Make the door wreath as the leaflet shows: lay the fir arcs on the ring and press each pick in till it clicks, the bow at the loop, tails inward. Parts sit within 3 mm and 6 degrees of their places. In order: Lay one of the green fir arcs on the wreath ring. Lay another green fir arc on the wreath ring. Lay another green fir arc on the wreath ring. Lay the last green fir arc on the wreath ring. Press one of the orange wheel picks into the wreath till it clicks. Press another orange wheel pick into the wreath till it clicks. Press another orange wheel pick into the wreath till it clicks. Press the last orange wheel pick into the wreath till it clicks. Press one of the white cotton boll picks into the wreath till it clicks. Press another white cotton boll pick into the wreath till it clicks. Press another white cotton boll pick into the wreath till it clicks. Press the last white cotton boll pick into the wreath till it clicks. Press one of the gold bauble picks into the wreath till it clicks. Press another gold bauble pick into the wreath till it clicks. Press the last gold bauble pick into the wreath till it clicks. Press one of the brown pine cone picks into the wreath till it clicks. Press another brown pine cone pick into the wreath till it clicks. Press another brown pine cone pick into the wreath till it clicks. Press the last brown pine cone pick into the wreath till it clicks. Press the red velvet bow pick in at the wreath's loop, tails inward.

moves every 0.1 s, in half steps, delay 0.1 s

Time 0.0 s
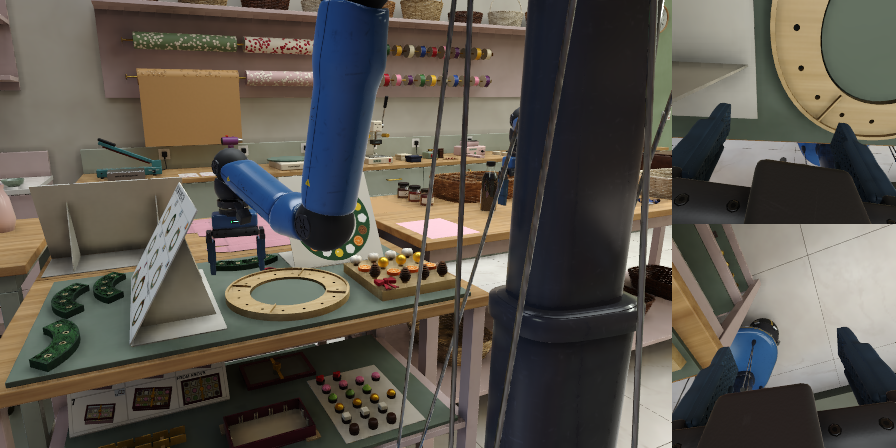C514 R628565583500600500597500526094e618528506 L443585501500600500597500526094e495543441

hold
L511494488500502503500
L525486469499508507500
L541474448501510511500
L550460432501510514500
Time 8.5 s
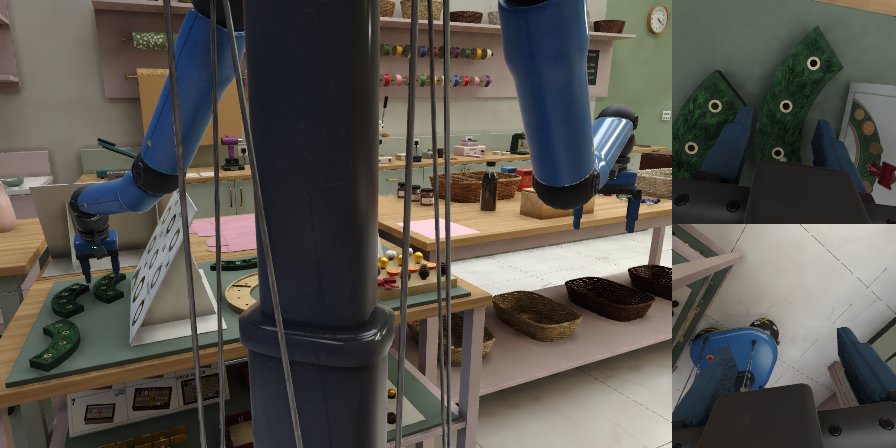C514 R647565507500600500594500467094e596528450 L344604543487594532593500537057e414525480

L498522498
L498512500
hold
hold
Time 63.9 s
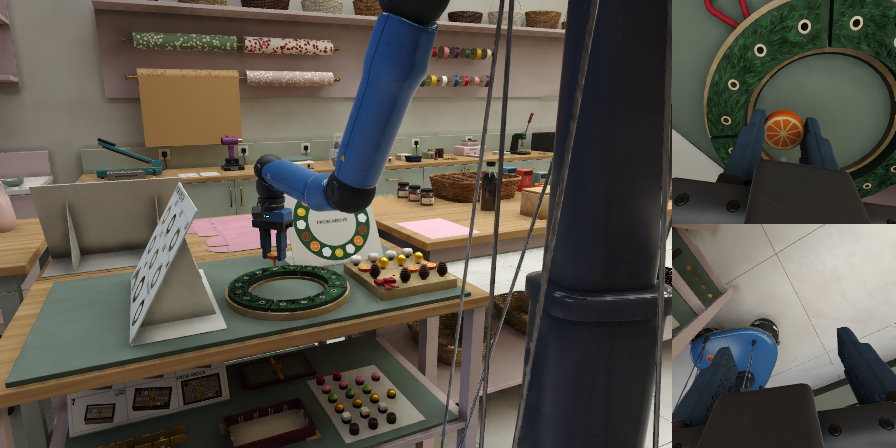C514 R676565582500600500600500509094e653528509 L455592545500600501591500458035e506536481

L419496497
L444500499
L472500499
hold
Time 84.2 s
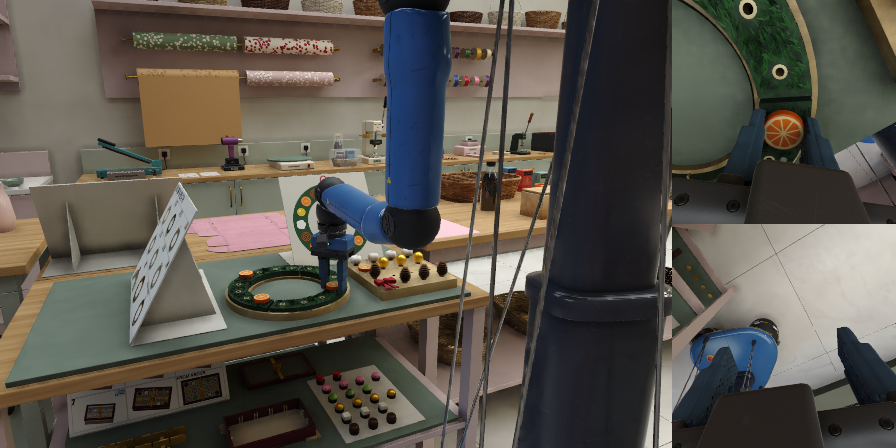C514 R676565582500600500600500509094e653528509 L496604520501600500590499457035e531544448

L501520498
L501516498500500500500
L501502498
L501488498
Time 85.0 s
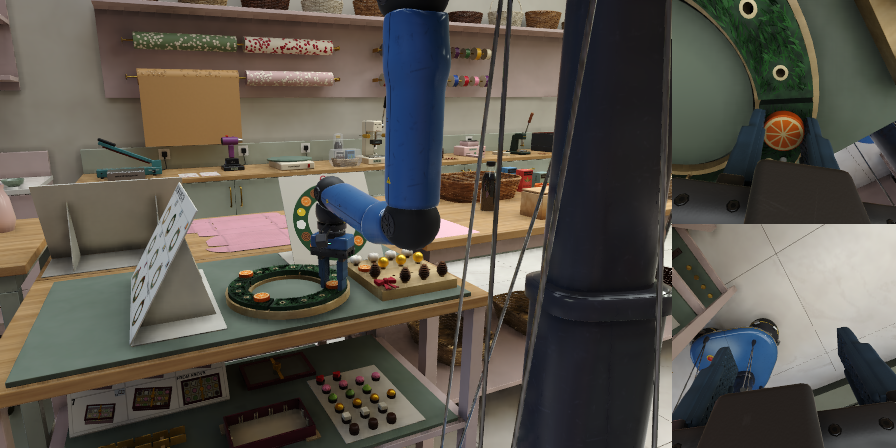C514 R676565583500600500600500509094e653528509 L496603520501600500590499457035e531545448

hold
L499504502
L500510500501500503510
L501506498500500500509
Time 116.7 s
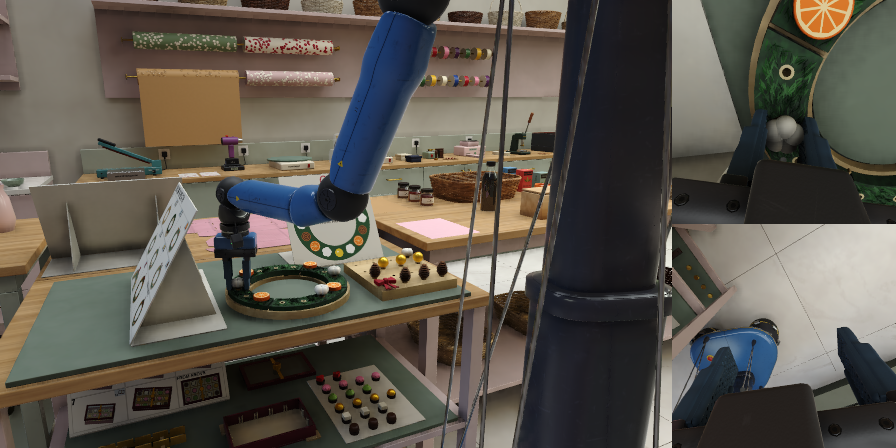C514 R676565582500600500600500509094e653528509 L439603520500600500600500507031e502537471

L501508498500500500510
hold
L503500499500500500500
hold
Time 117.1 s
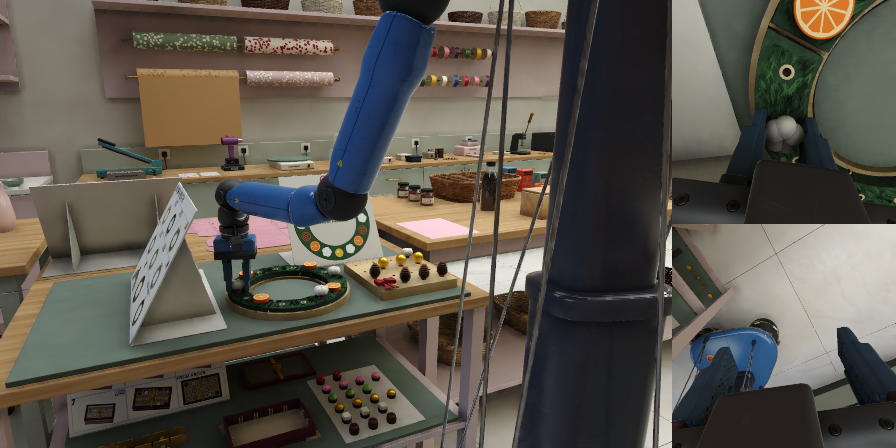C514 R676565582500600500600500509094e653528509 L439604520500600500600500507040e502537472

L500498500
L500488500
L500476500
L500462500
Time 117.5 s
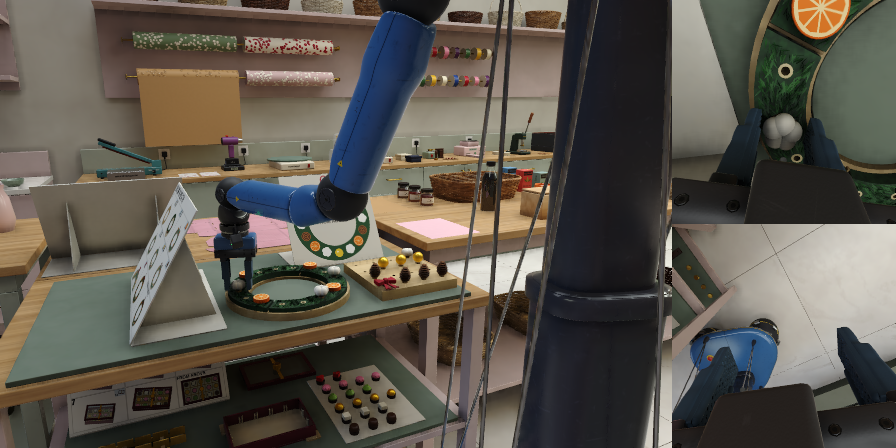C514 R676565582500600500600500509094e653528509 L439602520500600500600500507041e502537472

L506456501500498500500
L532466517500492500500
L562480536500486500500
L582490546498484499500
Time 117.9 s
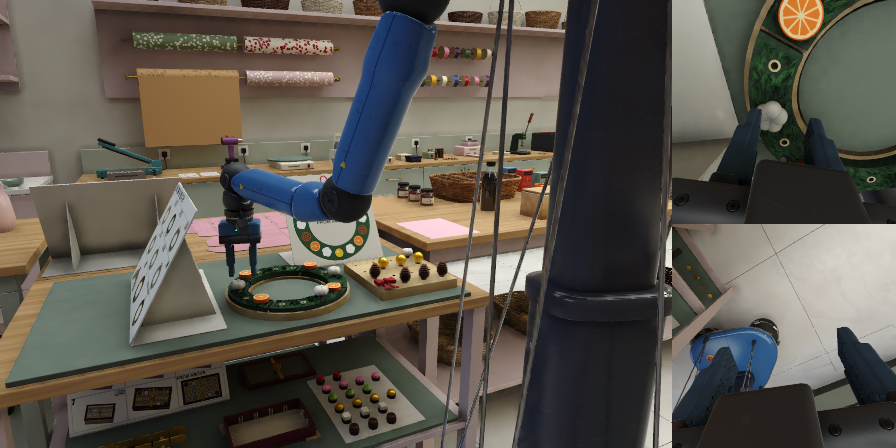C514 R676565582500600500600500509094e653528509 L443594523500600500599500511041e504538471

L589496550498484499500
L591500551501484498500
L591502551501484498500
L589502550501486498500
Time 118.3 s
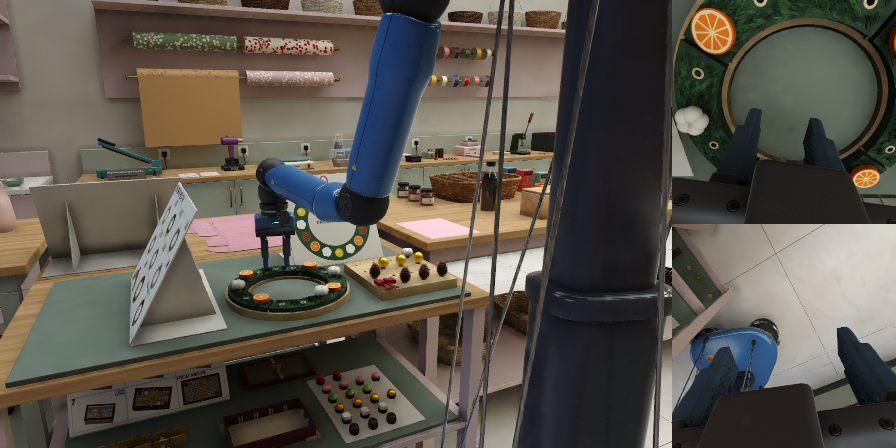C514 R676565582500600500600500509094e653528509 L463593534500600500597500523041e512540472

L588500552501486498500
L590500553501484498500
L591502551500484500500
L591502551500484500500
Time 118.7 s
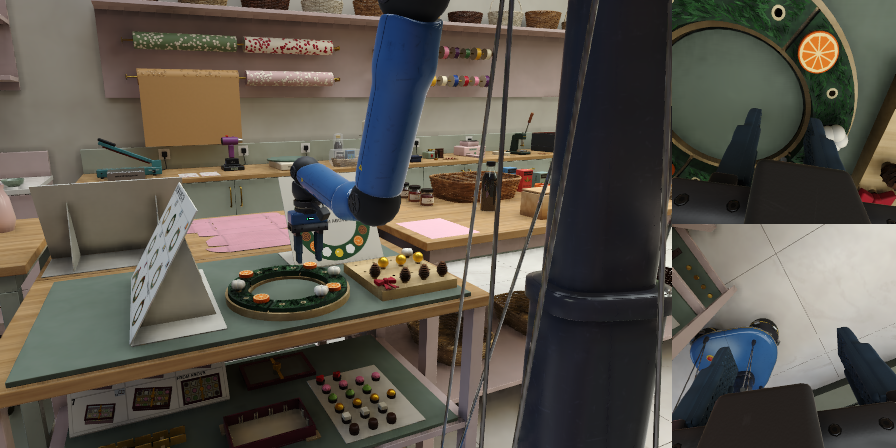C514 R676565582500600500600500509094e653528509 L483594545500600500594500535041e518540474

L591500551501484498500
L590498553501484498500
L591498551501484498500
L591498551501482498500
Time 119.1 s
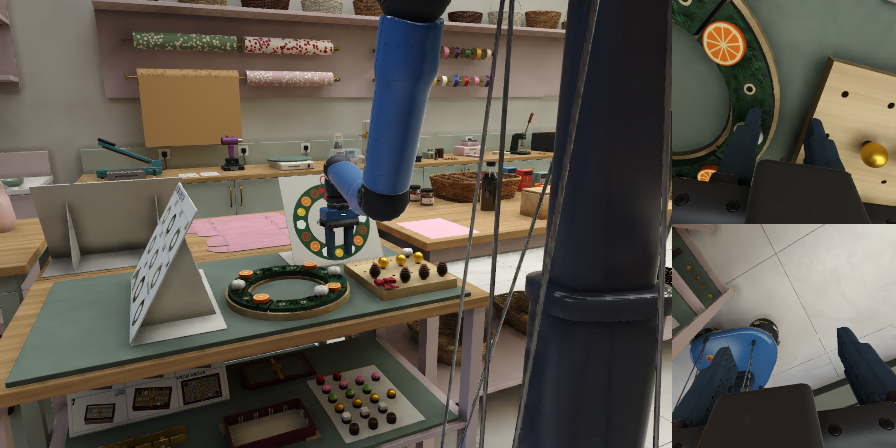C514 R676565582500600500600500509094e653528509 L503594557500600500589500546041e522539479

L591500551501482498500
L590500553501484498500
L589500550500484500500
L591500551500484500500
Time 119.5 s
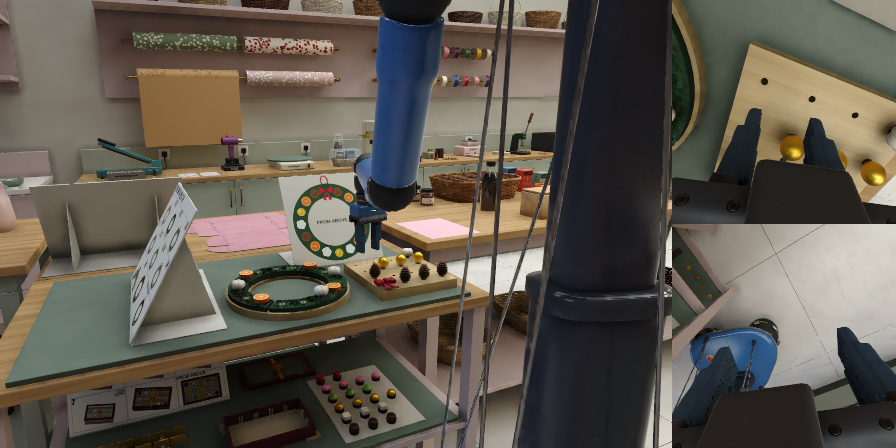C514 R676565582500600500600500509094e653528509 L522594568500600500582500557041e527536487

L591500551501484498500
L589502550501484498500
L584506547500484500500
L566510538500488500500
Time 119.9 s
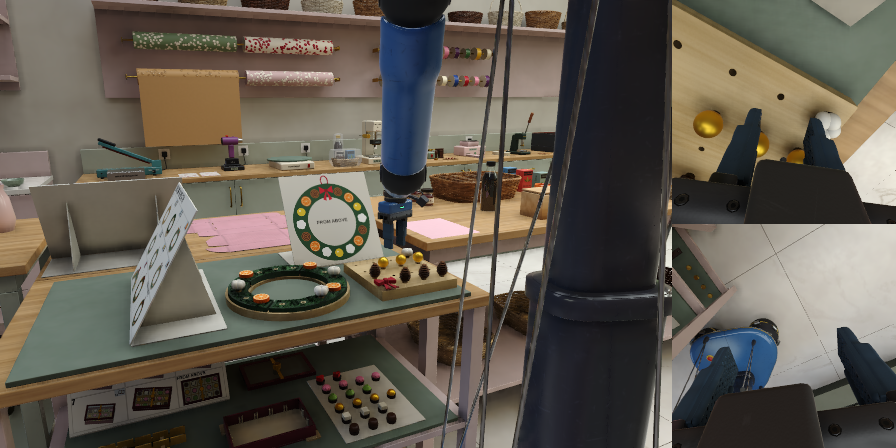C514 R676565582500600500600500509094e653528509 L542595580500600499574500567041e534530499

L544512525503492499500
L521508511
hold
hold
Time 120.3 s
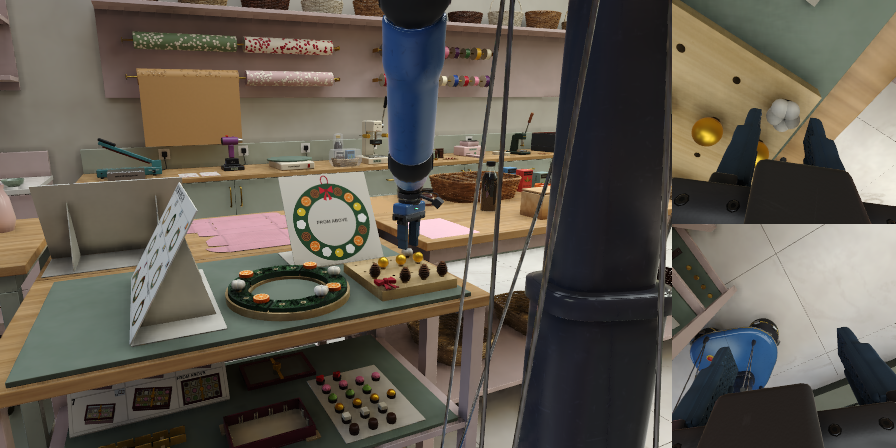C514 R676565582500600500600500509094e653528509 L551597584500600500570500571041e539525506

L498500499
hold
hold
L499502502498500499500
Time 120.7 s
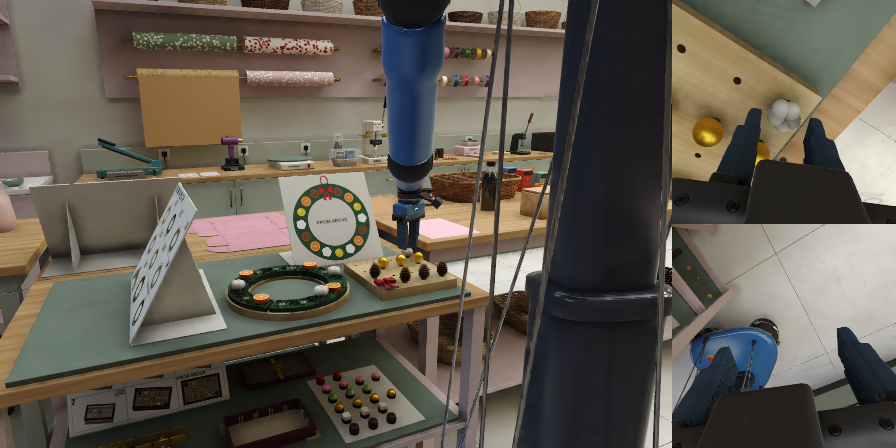C514 R676565582500600500600500509094e653528509 L550597584500600500571500571041e539525506

L498508503
L498522503
L497534501
L498530499
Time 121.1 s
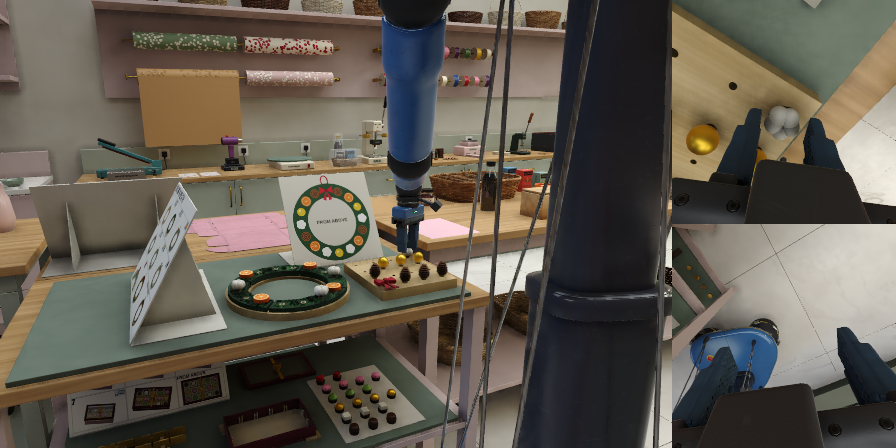C514 R676565582500600500600500509094e653528509 L550600585500600500571500571041e539523508

L500518500
L502508501
hold
hold
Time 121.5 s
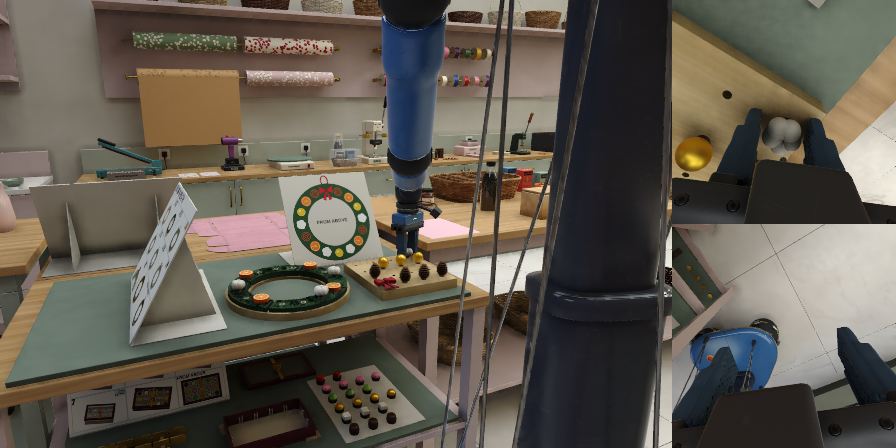C514 R676565582500600500600500509094e653528509 L550604585500600499571500571041e539522509

L498498499500500500460
hold
hold
hold
L501496498
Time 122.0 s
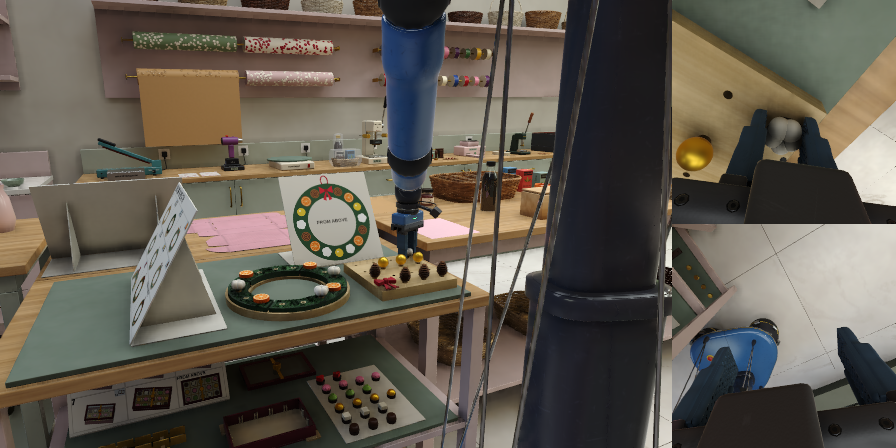C514 R676565582500600500600500509094e653528509 L550604585500600500571500571032e539522509

L501484498
L500468500
L500454500
L496448495
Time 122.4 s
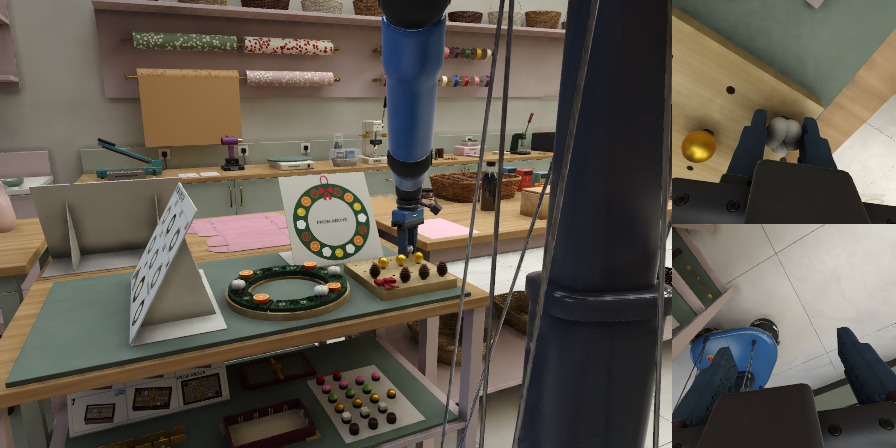C514 R676565582500600500600500509094e653528509 L550601585500600500571500571032e539523508

L473452476
L445462456
L426474440
L420482432
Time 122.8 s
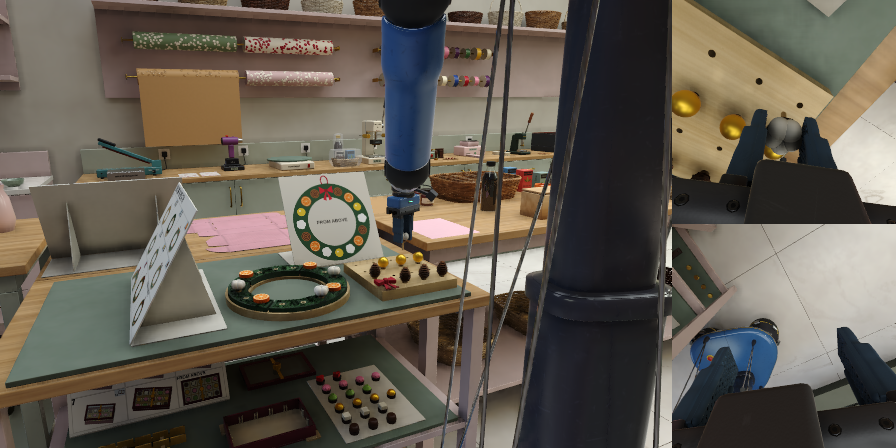C514 R676565582500600500600500509094e653528509 L544590580500600500571500571032e536529500

L419490429
L419494429
L421498430499502502500
L422500428
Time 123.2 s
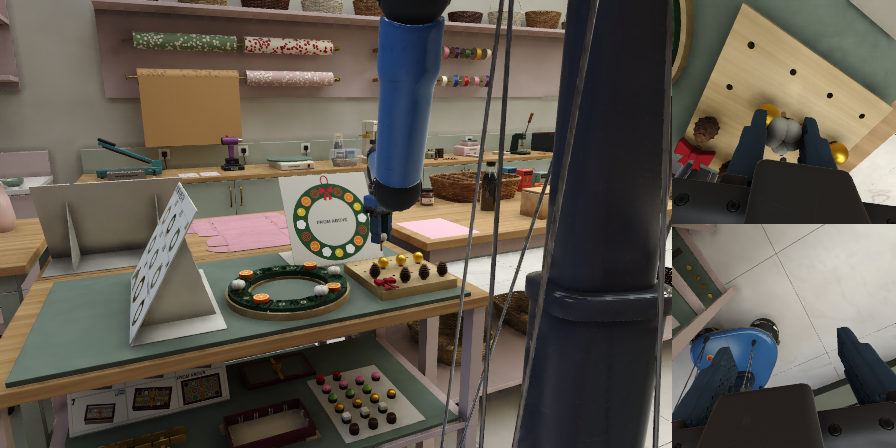C514 R676565582500600500600500509094e653528509 L527587565501600500571499571032e529537486

L423502427
L424504425
L424506425
L426508426
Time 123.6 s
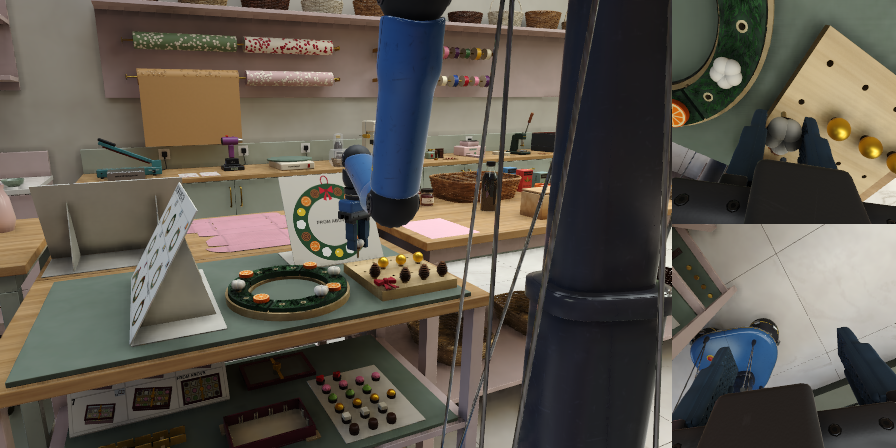C514 R676565582500600500600500509094e653528509 L510587549501600500571500570032e526542472

L427508424
L428508423
L428506423
L428506423
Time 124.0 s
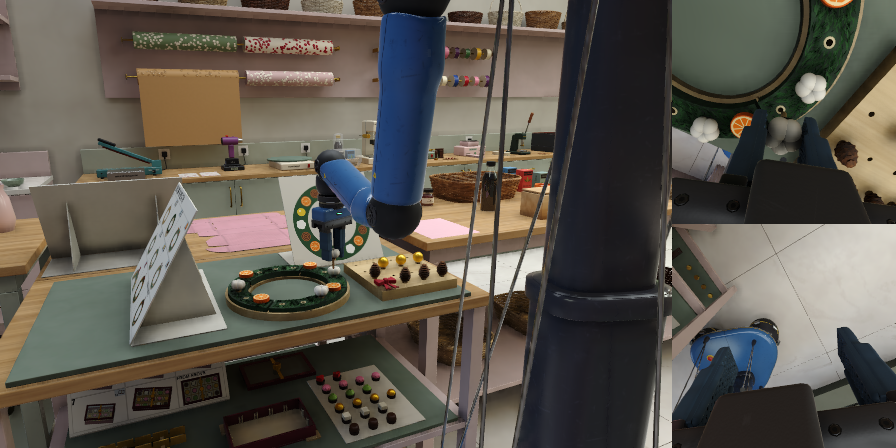C514 R676565582500600500600500509094e653528509 L494589533501600500571499570032e526544460

L429504421
L429504421
L432504420
L436502425499502502500
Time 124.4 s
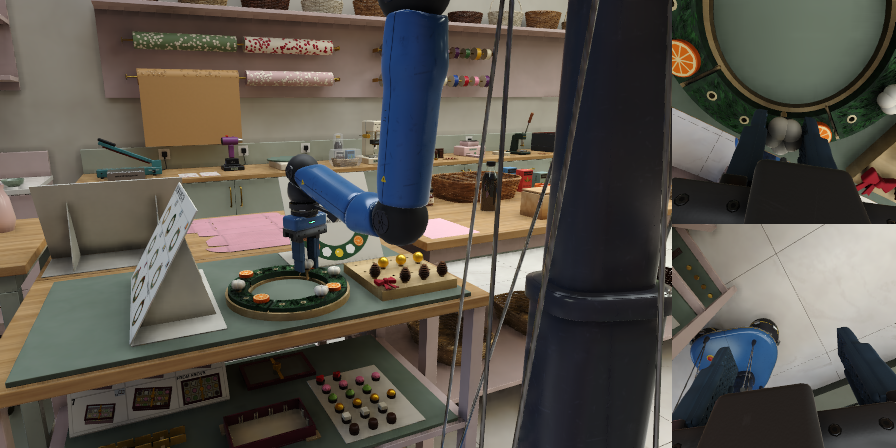C514 R676565582500600500600500509094e653528509 L477590513501600500571499570032e528544453

L448506440
L464510459
L482508480
hold
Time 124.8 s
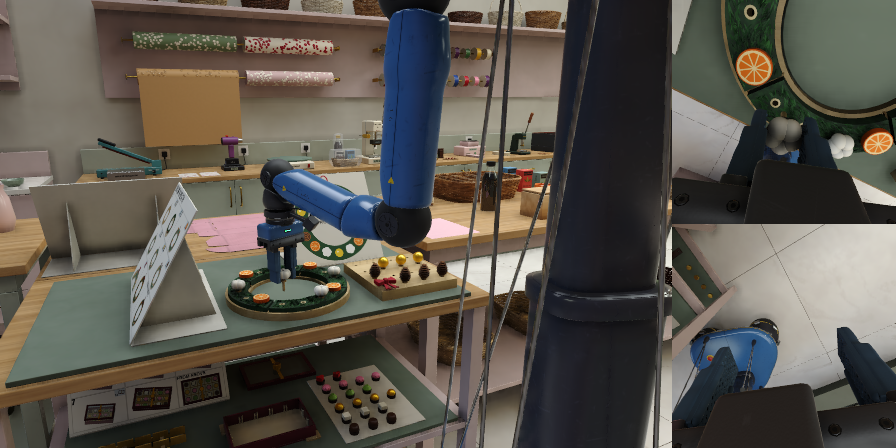C514 R676565582500600500600500509094e653528509 L467591502500600500572500570032e528544452

hold
L500500500
L501502498
L500514496
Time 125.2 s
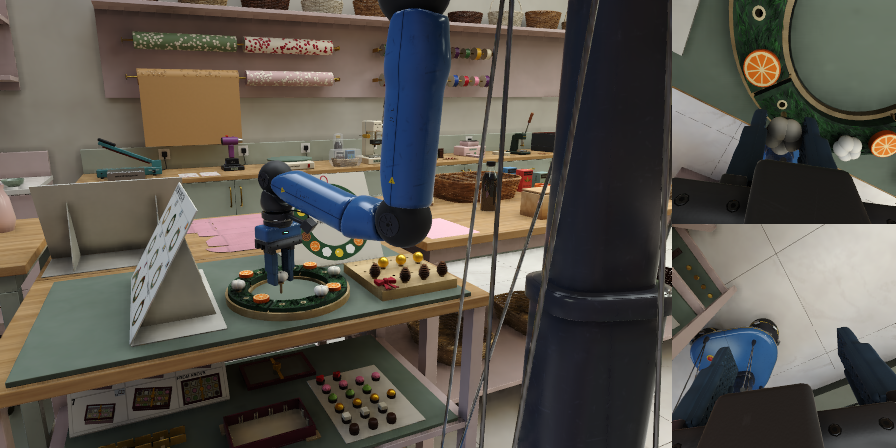C514 R676565582500600500600500509094e653528509 L467592501500600500572500570032e528544452

L501528494
L502536497
L501538498500498500500
L500536500
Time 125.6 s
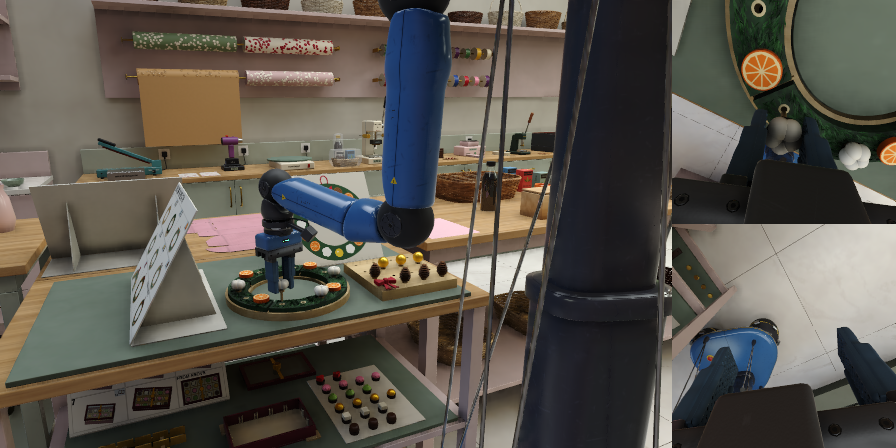C514 R676565582500600500600500509094e653528509 L467598501500600500572500570032e529544451

L500532500
L500528500
L501524498
L501520498
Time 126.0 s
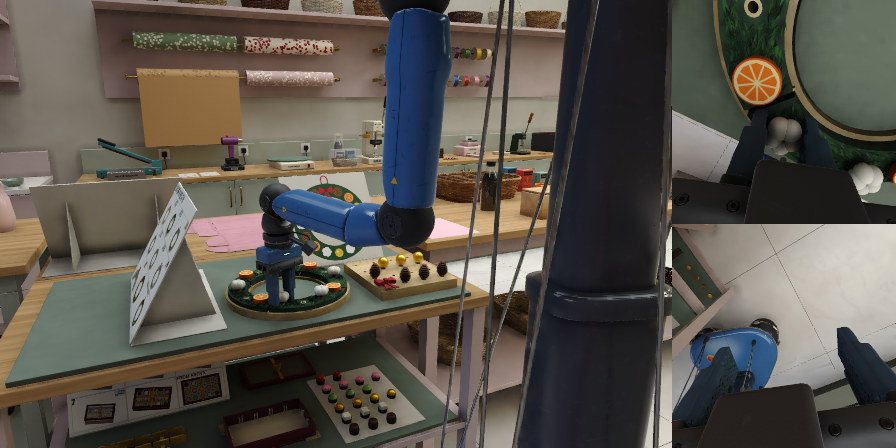C514 R676565582500600500600500509094e653528509 L467604501500600500571500570032e529544451

L501516498
L501502498
L501488498
L501484498
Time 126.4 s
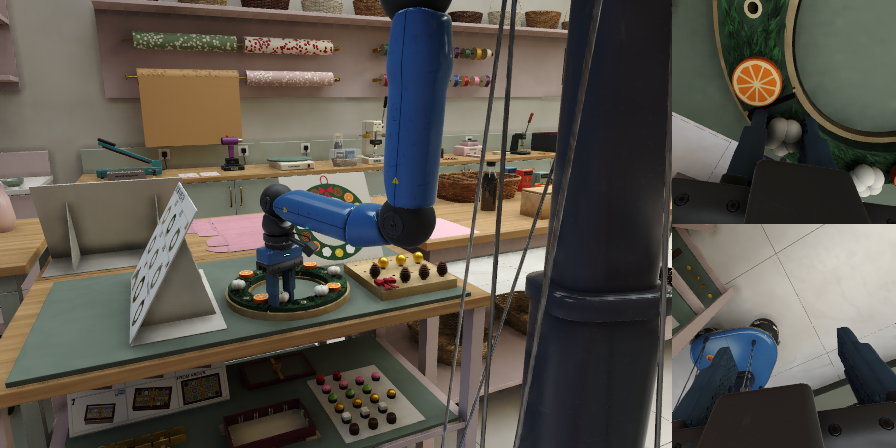C514 R677565582500600500600500509094e653528509 L467604501500600500571500570032e529544451

hold
L503492499
hold
hold
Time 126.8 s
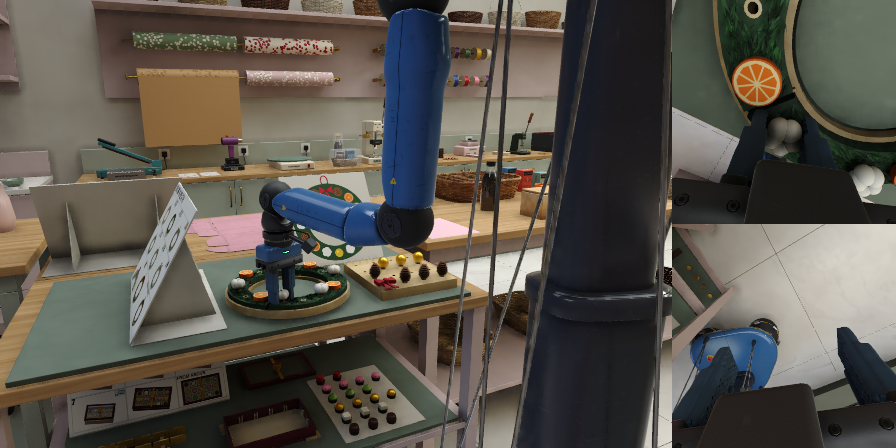C514 R676565582500600500600500509094e653528509 L467602501500600499571501570032e529545451

hold
L500504500
L500510500503500499510
L501506498502500501509
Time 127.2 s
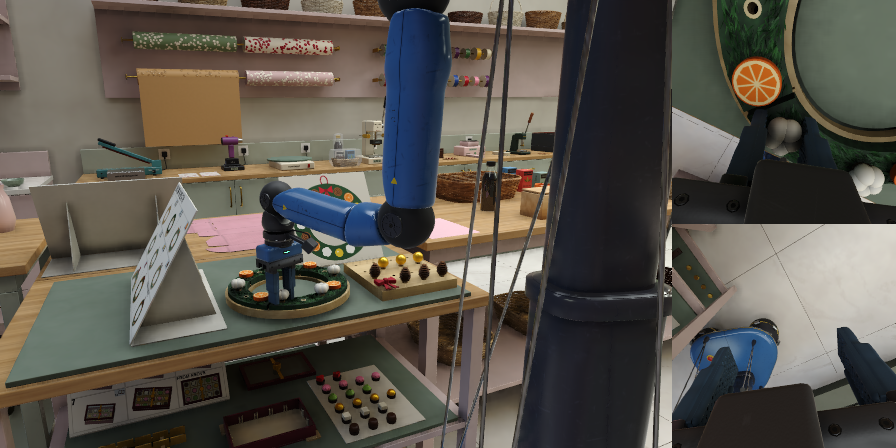C514 R676565582500600500600500509094e653528509 L467603501500600499571500570032e529544451

L501500498500500500500
hold
hold
hold
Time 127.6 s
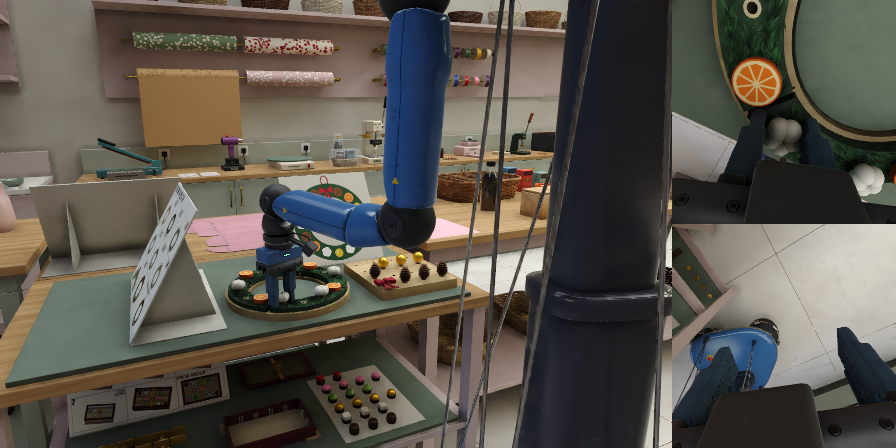C514 R676565582500600500600500509094e653528509 L467604501500600500571500570041e529544450

L500498500
L500486500
L500474500
L500464500
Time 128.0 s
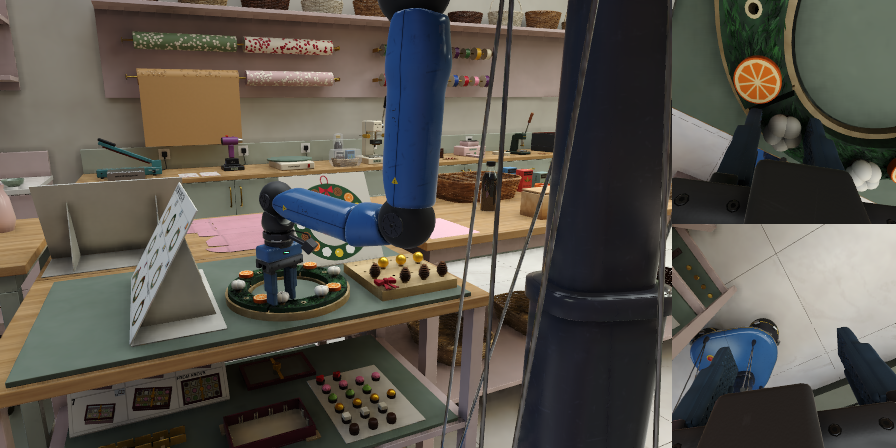C514 R676565582500600500600500509094e653528509 L467602501500600500571500570041e529544450

L505458503
L526460526500506500500
L550470552500510500495
L566486569500512500500
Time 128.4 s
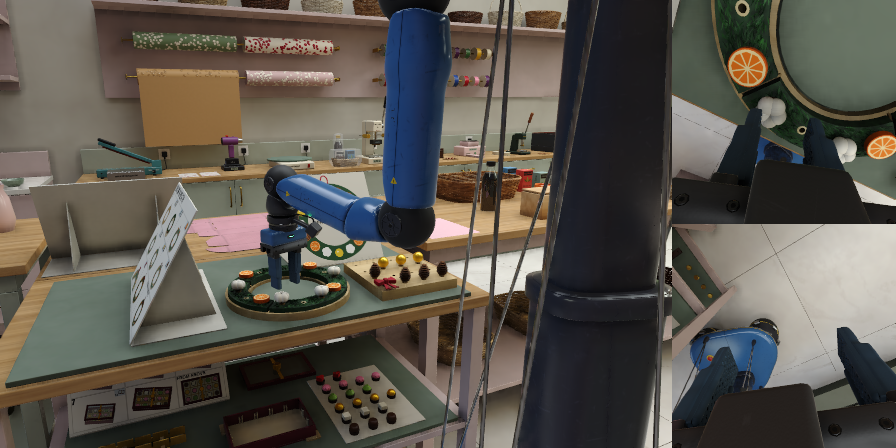C514 R676565582500600500600500509094e653528509 L471593505500600500573500568041e529544451

L575498577501512498500
L578504579501512498500
L578504579501512498500
L579502577501512498500
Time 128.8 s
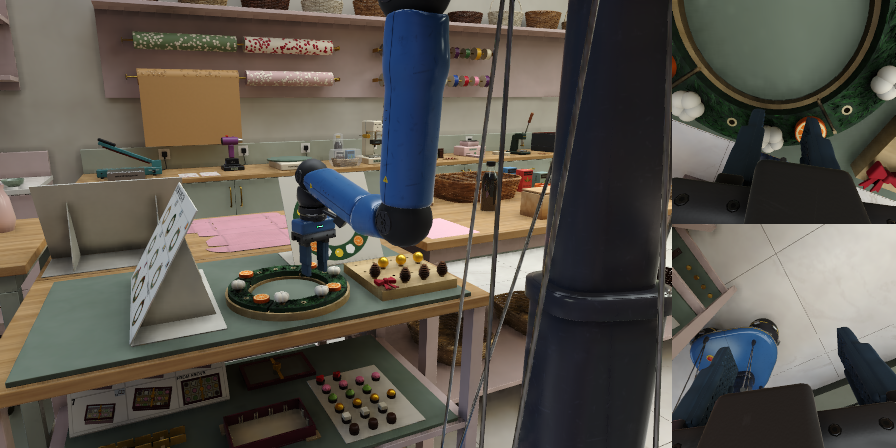C514 R676565582500600500600500509094e653528509 L487593521500600500579500561036e528544452

L579500577501512498500
L581498578501512498500
L581496578501512498500
L582496577501512498500
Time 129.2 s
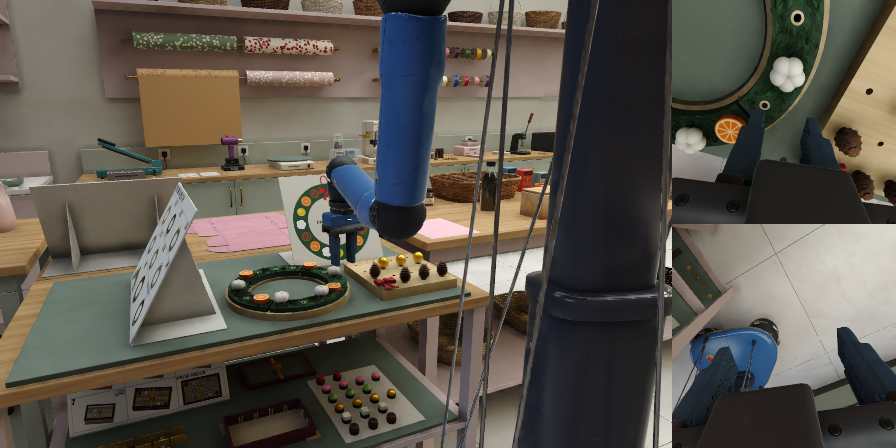C514 R676565582500600500600500509094e653528509 L505593538500600500585500553036e527544460

L583496575501512498500
L583498575500512500500
L579502570500510500500
L561512554501508498500
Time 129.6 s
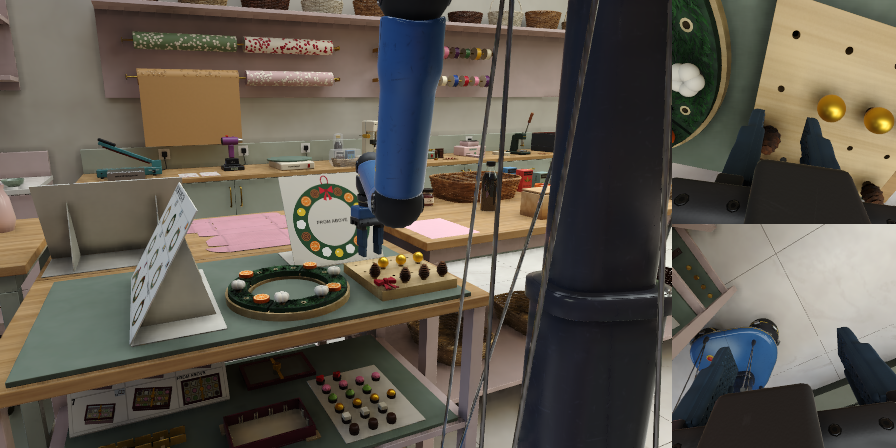C514 R676565582500600500600500509094e653528509 L523592554500600499589501546036e528541473

L538520533501506498500
L518514516
hold
hold
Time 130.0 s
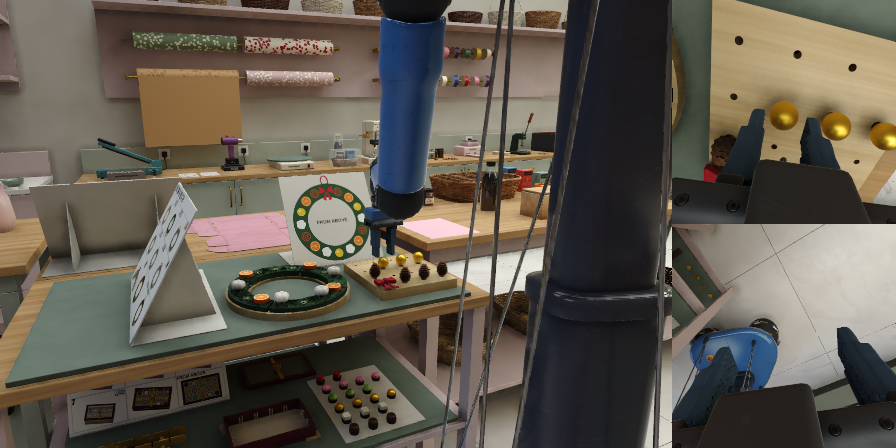C514 R676565582500600500600500509094e653528509 L530595561500600499590500543036e530539481

hold
L500522500
L500542500502500501500
L501538498
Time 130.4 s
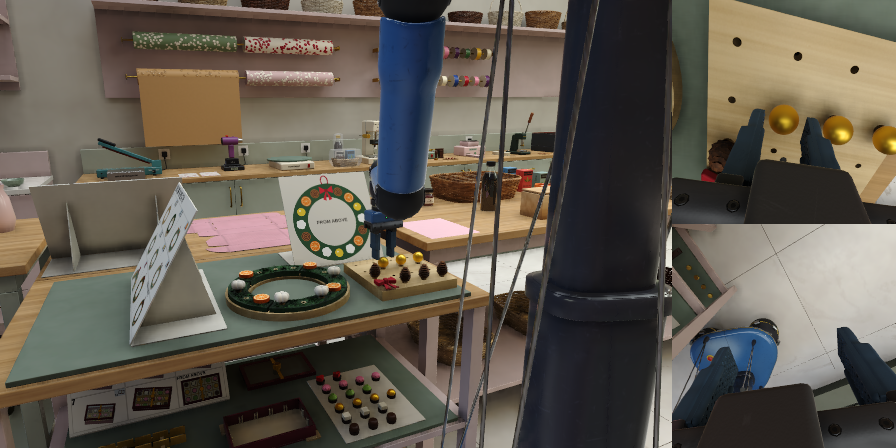C514 R676565582500600500600500509094e653528509 L530598560500600500590500543036e530539481

L501522498
hold
L500502500
L500500500501500498464
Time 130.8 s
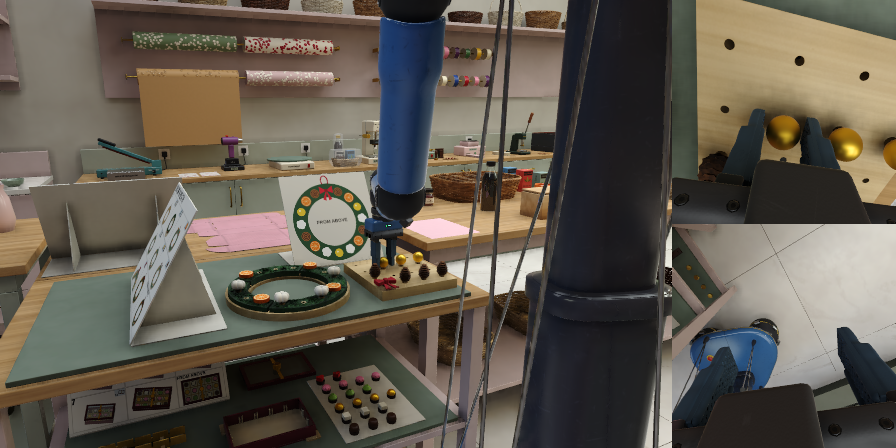C514 R676565582500600500600500509094e653528509 L530603560500600500590500543036e530539480

hold
L500498500500500500500
hold
hold
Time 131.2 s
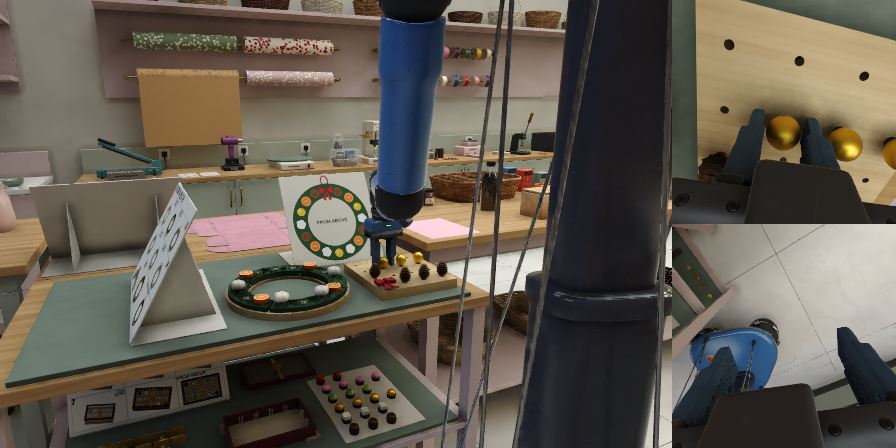C514 R676565582500600500600500509094e653528509 L530603560500600501590500543030e530539480

hold
L500498500
L500484500
L498468499
L499454497
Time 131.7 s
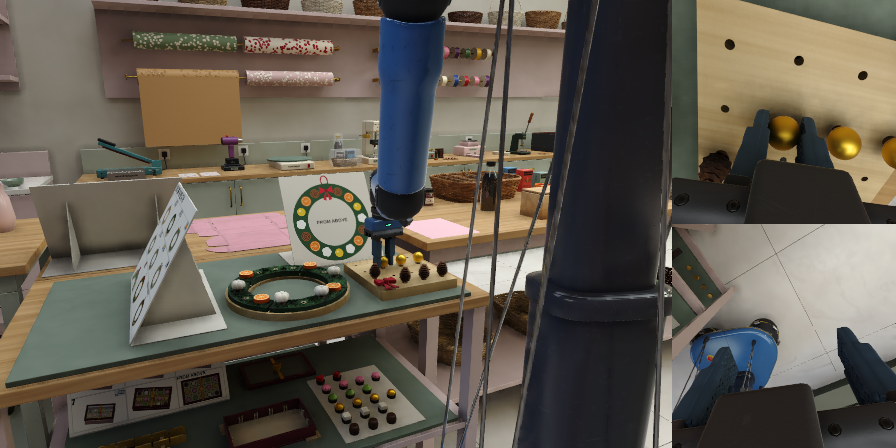C514 R676565582500600500600500509094e653528509 L530601560500600501590500543028e530539480

L495448497
L470462495
L440482491
L420498488
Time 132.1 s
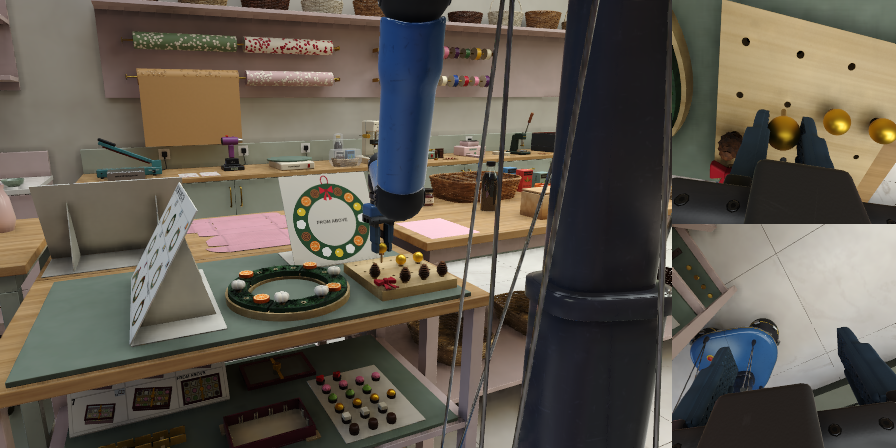C514 R676565582500600500600500509094e653528509 L526591560500600501590499543028e528540479

L411504487500502500500
L411500485
L411494485
L414488487
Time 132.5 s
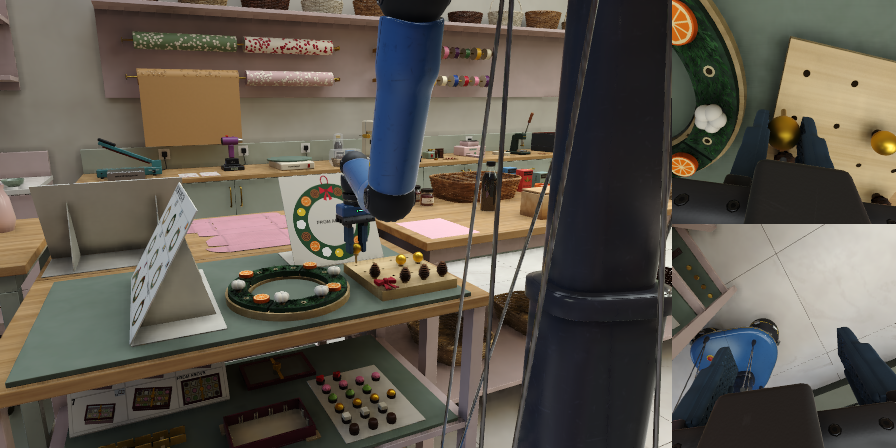C514 R676565582500600500600500509094e653528509 L509592557501600501591499542028e524540479

L420488488499502502500
L438496490
L459504494
L482504496
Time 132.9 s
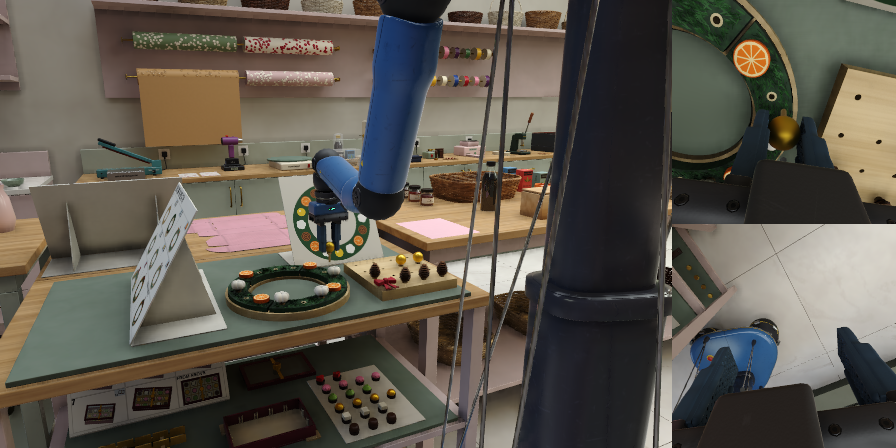C514 R676565582500600500600500509094e653528509 L492590555501600500591499541028e519539480

hold
L500500500
hold
L501502498
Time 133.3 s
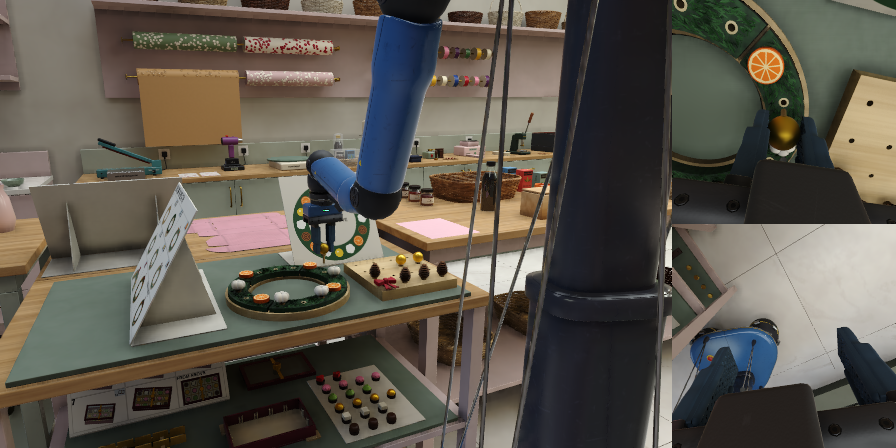C514 R676565582500600500600500509094e653528509 L489591554500600500591500541028e518539480

L502514497
L502526497
L502534497
L501536498
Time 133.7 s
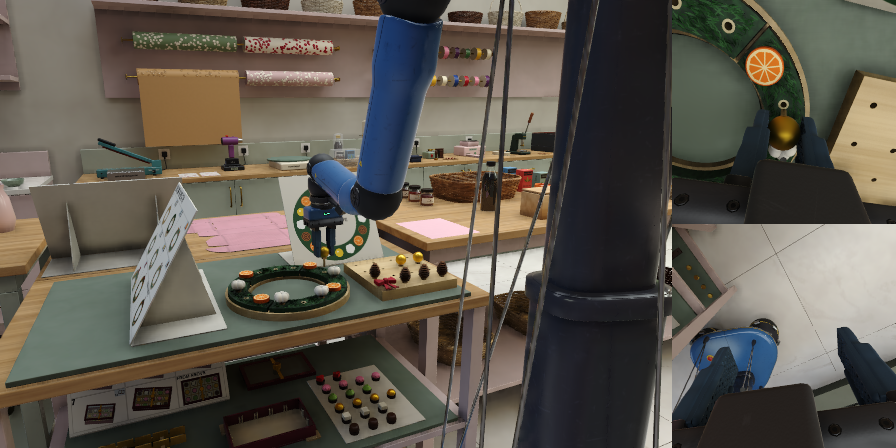C514 R676565582500600500600500509094e653528509 L490594554500600500591500541028e519539479

L500536500
L500534500
L500528500
L500524500
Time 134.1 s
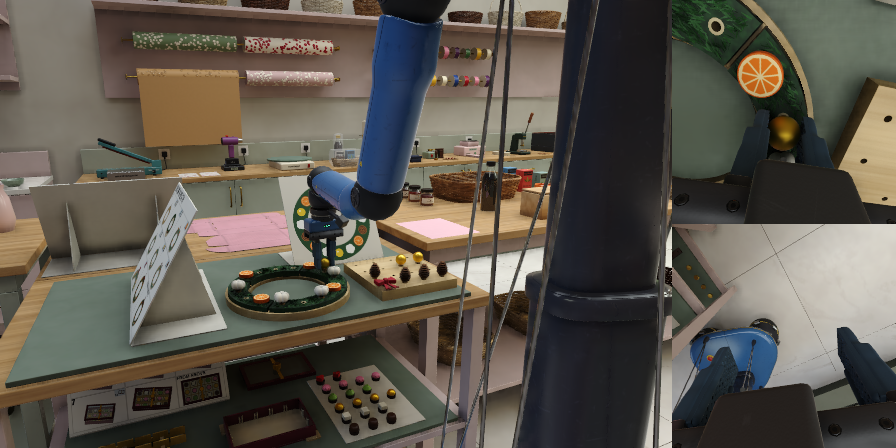C514 R676565582500600500600500509094e653528509 L490602554500600500591500541028e519539479

hold
L501518498
L501502498
L501488498
